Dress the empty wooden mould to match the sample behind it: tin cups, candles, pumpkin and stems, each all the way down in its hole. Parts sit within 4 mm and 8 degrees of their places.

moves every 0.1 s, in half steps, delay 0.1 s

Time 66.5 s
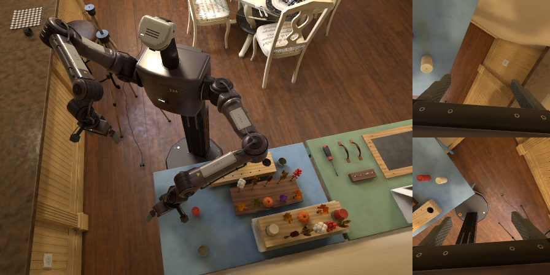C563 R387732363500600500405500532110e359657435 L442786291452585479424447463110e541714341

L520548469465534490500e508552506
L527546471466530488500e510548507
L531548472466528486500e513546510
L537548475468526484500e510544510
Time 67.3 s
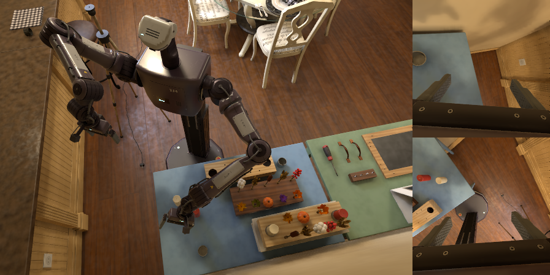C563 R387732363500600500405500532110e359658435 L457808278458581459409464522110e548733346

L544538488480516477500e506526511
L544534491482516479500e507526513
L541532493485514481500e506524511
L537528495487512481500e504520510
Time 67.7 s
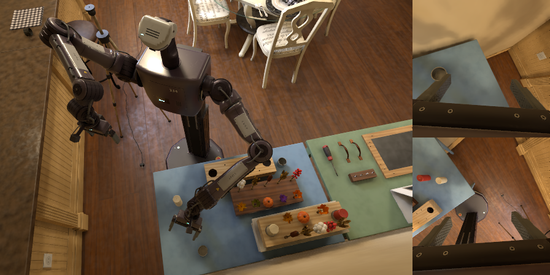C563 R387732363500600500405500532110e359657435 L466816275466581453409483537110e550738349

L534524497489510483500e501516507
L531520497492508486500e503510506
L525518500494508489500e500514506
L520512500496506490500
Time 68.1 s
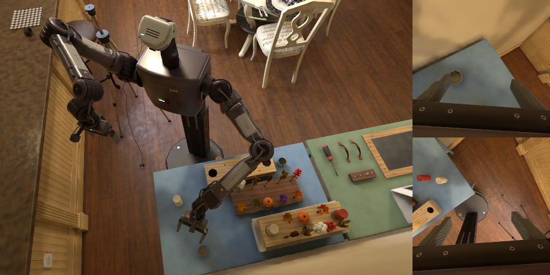C563 R387732363500600500405500532110e359657435 L473821274471582450411496545110e552741352

L514508500496504493500
L507502501
L503500503499500499500
hold
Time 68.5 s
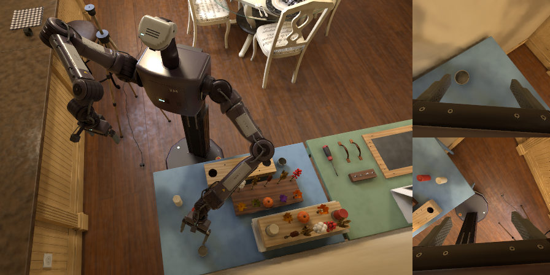C563 R387732363500600500405500532110e359657435 L475823274473582449411500546110e552741352

hold
hold
hold
L499496504
L497494506
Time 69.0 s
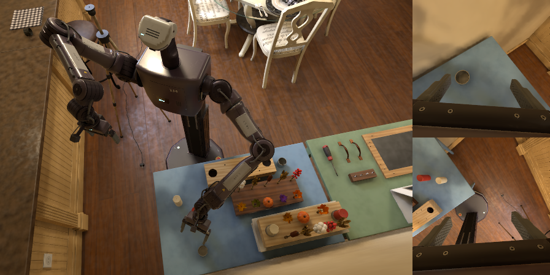C563 R387732363500600500405500532110e359657435 L475822274473582449411500546110e552741352

hold
hold
hold
L507514499500500500464
L517532494497500503500
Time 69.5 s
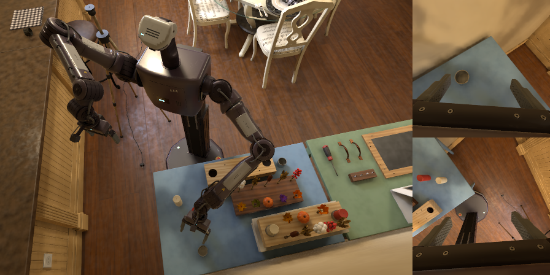C563 R387732363500600500405500532110e359657435 L475822274473582449411500546110e552741352

L528552492493500504500
L538566488486500506500
L543574486482506510500
L543574486479510513500
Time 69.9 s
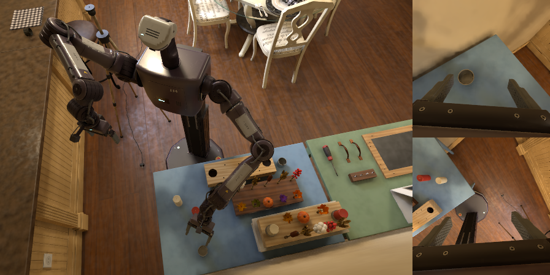C563 R387732363500600500405500532110e359657435 L483837271469576443412500548079e554746356

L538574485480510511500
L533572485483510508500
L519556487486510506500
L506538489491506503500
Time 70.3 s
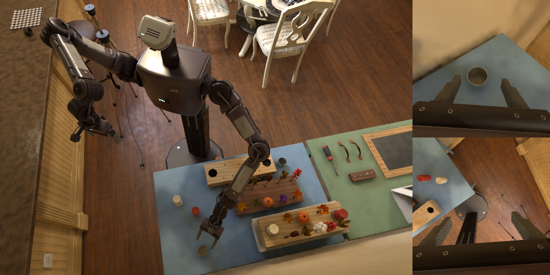C563 R388732363500600500405500532110e359657435 L490853267459566437416500554074e549755358

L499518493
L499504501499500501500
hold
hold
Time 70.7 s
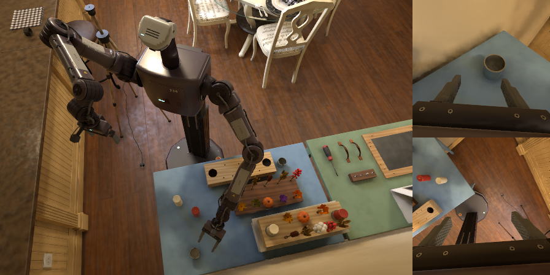C563 R387732363500600500405500532110e359657435 L490855266458564436416500555074e546757358

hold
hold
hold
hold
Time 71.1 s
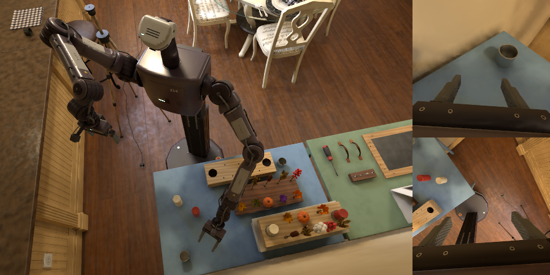C563 R387732363500600500405500532110e359657435 L490855266458564436416500555074e546757358

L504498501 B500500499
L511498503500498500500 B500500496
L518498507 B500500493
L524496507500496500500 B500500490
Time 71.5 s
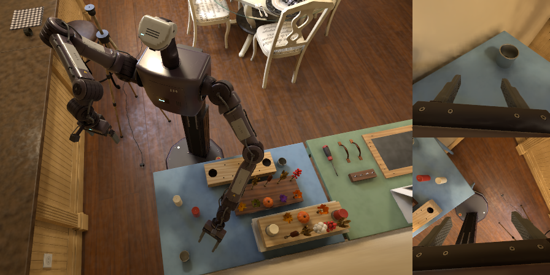C563 R386732364500600500406500533110e358657436 L490855266458564436417500555074e547757357

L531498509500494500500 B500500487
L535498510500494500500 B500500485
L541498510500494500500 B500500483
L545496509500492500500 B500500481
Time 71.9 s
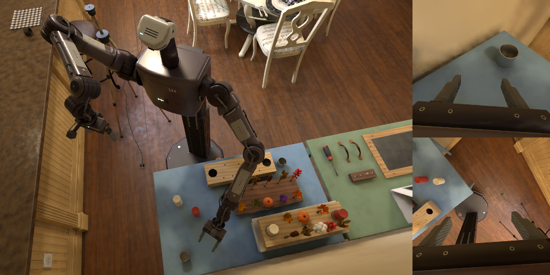C563 R383732368500600500407500538110e358657440 L490855266458565436416499555074e547756356

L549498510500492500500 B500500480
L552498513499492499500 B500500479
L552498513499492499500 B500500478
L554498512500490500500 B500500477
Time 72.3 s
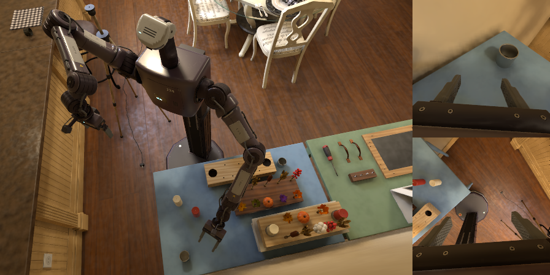C563 R378732373500600500410500543110e358657447 L490855266458565436417500555074e547754353

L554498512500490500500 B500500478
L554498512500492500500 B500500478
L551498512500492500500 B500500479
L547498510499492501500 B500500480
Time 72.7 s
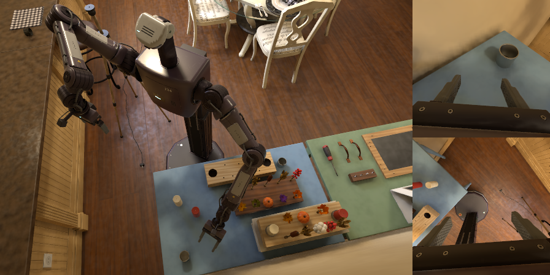C563 R373732380500600500413500550110e359657454 L490855266458565436416500555074e546751350

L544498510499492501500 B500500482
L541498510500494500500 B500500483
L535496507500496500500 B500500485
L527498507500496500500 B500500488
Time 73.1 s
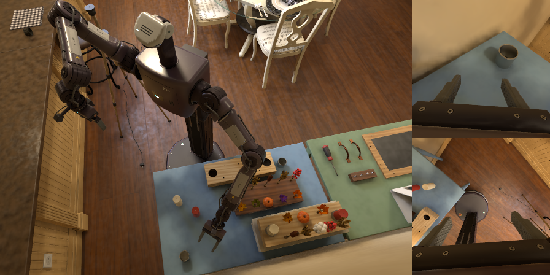C563 R370732384500600500416500554110e359657460 L489855265457564437417499555074e545750348

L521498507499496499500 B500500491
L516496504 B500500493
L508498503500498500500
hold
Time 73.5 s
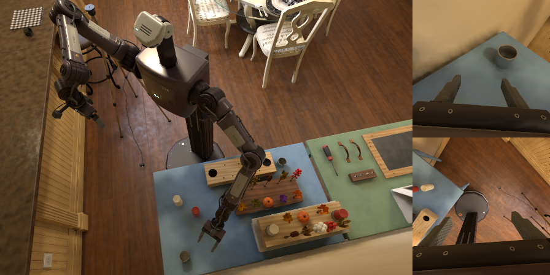C563 R369732386500600500417500555110e360657462 L489855265458564436417500555074e544749347

L500498503
hold
hold
L484496501
L467492498
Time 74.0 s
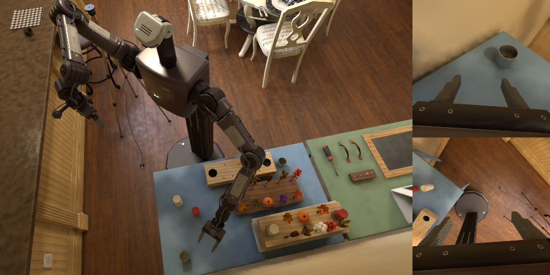C563 R369732386500600500417500555110e360657462 L487855265458564436417500555074e544749347

L445488495
L429486491
L421492488
L425496484
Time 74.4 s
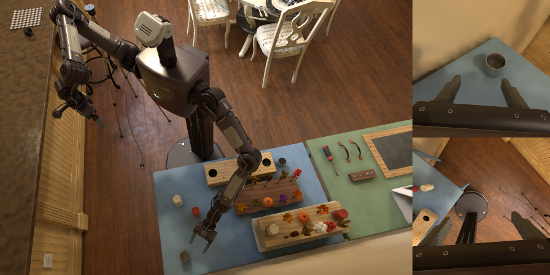C563 R369732386500600500417500555110e360657462 L474854263458564436417500555074e538752344

L445504484
L468508487
L486504494
hold
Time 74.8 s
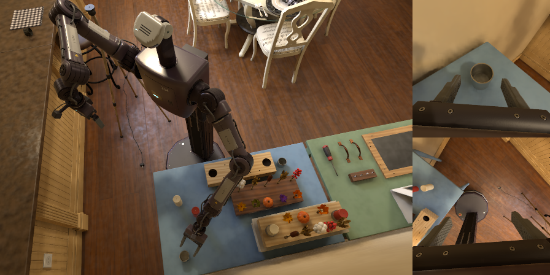C563 R369732386500600500417500555110e360657462 L465855260458564436417500555074e532755343

hold
L500498503
L499500501
L494508494
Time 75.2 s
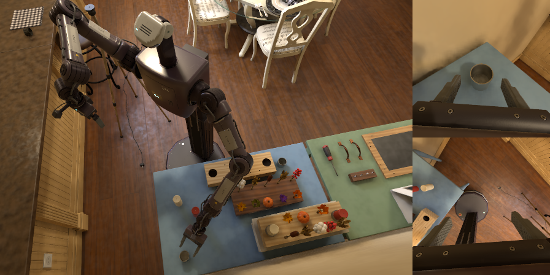C563 R369732386500600500417500555110e360657462 L465855259458564436417500555074e531755343

L489518486
L483524480
L482526479
L483524480
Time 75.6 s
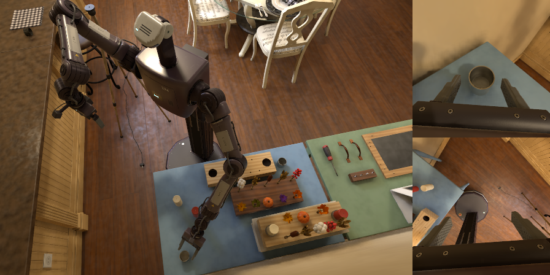C563 R369732386500600500417500555110e360657462 L462862255458564436417500555074e523761342

L487518484
L494508491
hold
L501498501
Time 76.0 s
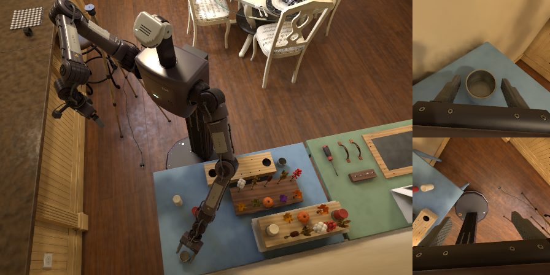C563 R369732386500600500417500555110e360657462 L461864252458564436417500555074e517763342

L500498503500500500471
hold
hold
hold
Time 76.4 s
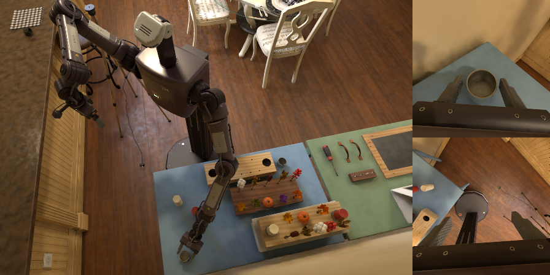C563 R369732386500600500417500555110e360657462 L461864252458564436417500555053e516764342

hold
hold
hold
L500498503500500500493
L500498503500500500504
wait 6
L500478503
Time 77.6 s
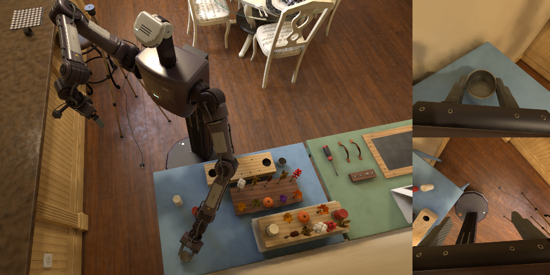C563 R369732386500600500417500555110e360657462 L460864253458565436417500555051e516764342

L501460507
L507450521499504501500
L511448545499508501500
L518444567500512500500
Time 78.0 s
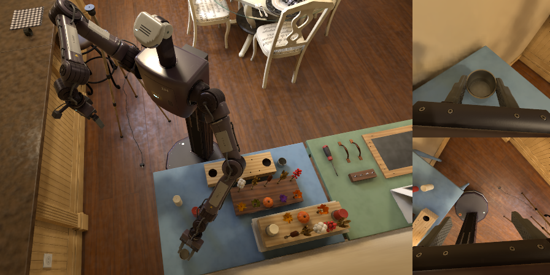C563 R369732385500600500417500555110e360657462 L462855257456564437418500557051e529756342

L519440582500514500500
L519442588499516501500
L518446589500516500500
L518448592500518500500
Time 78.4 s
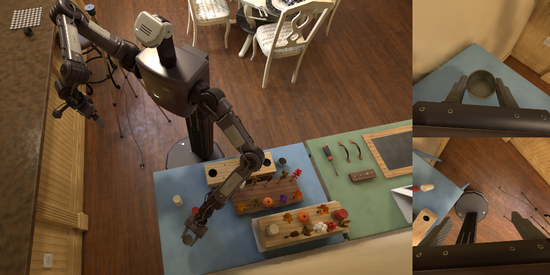C563 R369732386500600500417500555110e360657462 L467841278449564443426500567051e546743345

L519450594499518501500
L522458596499518501500
L523466601500520500500
L525474602500520500500
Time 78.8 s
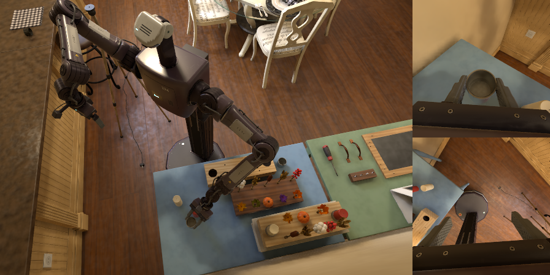C563 R369732386500600500417500555110e360657462 L472833296442564450435500576051e557730351

L527482602500518500500
L530492602501516501500
L532498601500514500500
L534506601499512501500
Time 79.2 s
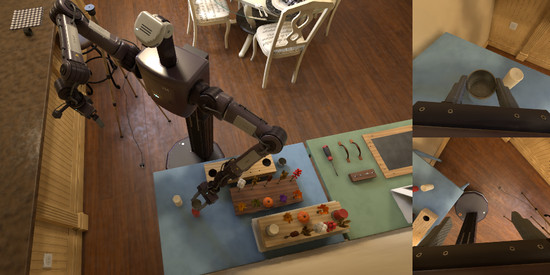C563 R369732386500600500417500555110e360657462 L479831318437565457444500583051e562721355

L536512599499510501500
L536516599500508500500
L537520598500508500500
L537524598500508500500
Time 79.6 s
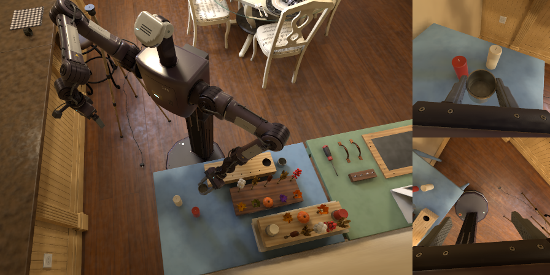C563 R369732386500600500417500555110e360657462 L487834340434564462450500587051e563721357

L537526595500506500500
L537530592500506500500
L535532587500506500500
L528530568500504500500
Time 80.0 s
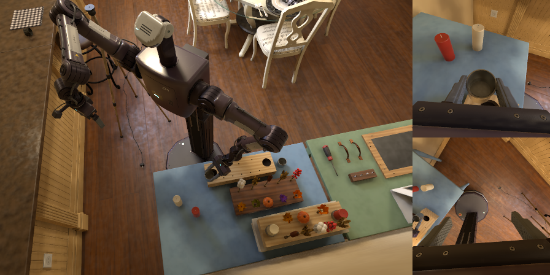C563 R369732386500600500417500555110e360657462 L497842362432564465455500589051e562729358

L519524545500504500500e492534500
L510514524
L500504506
hold
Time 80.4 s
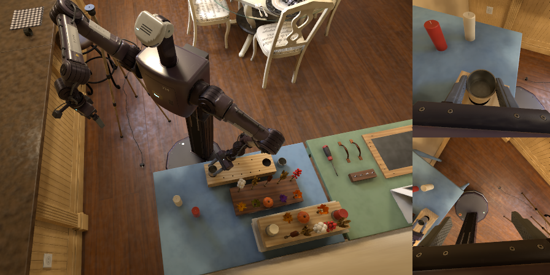C563 R369732386500600500417500555110e360657462 L499845366431564466456500590051e561734358

hold
L500506503
L500514503
L500518503
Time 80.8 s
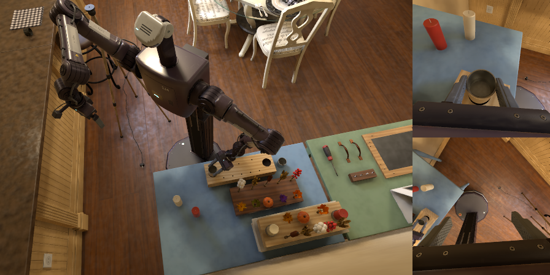C563 R369732386500600500417500555110e360657462 L498847366431564466456500590051e561736358

L500520503
L499524501
L499528501
L500530503
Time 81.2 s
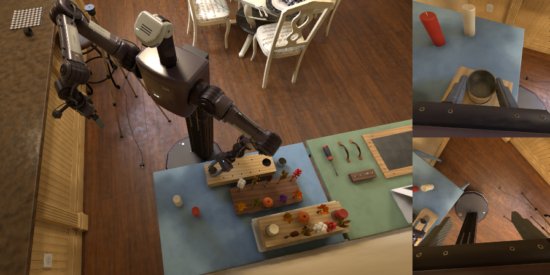C563 R369732386500600500417500555110e360657462 L498853366431564466456500590051e559741359

L500528503
L500516503
hold
hold
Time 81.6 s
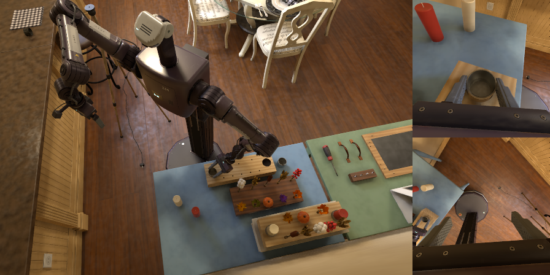C563 R369732386500600500417500555110e360657462 L498856366431564466456500590051e558744360

L500500503500500500517
hold
hold
hold
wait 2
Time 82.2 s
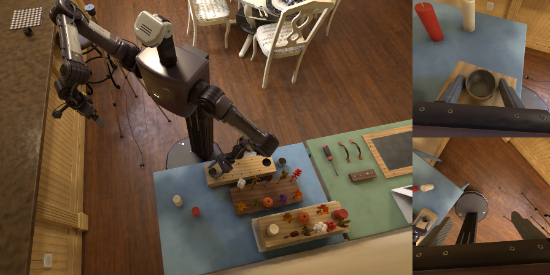C563 R369732386500600500417500555110e360657462 L498856366431564466456500590068e558745360

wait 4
L499502501
hold
hold
L513490507
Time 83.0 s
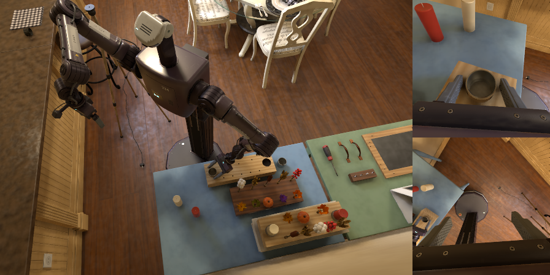C563 R369732386500600500417500555110e360657462 L498856366431564466456500590068e558745360

L523478512
L528468517
L534462520
L531460517497500503500
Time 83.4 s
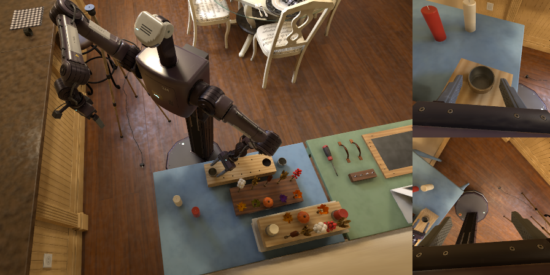C563 R369732386500600500417500555110e360657462 L506849369431564466456500590068e561739360

L524464513497500506500
L511470503499498504500
L497476497499498501500
L490478498500500497500
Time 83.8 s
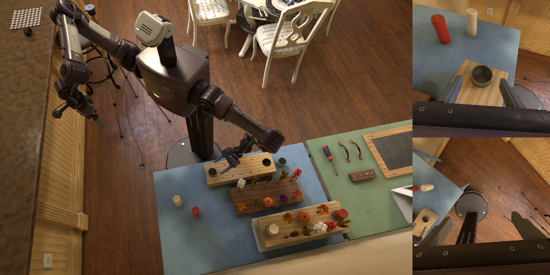C563 R369732386500600500417500555110e360657462 L508843369430562465455500589068e562735360

L491478503501502496500
L494486503
hold
L500498503500500500500
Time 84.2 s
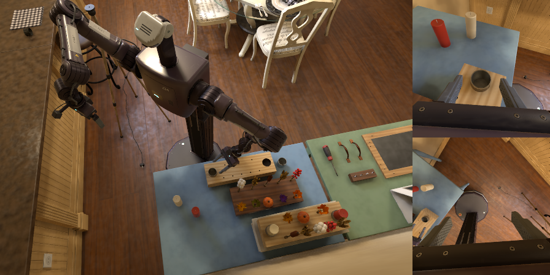C563 R369732386500600500417500555110e360657462 L506840369431564466456500590068e563731359

hold
hold
B499501506
B498504516
L500500503 B498506528
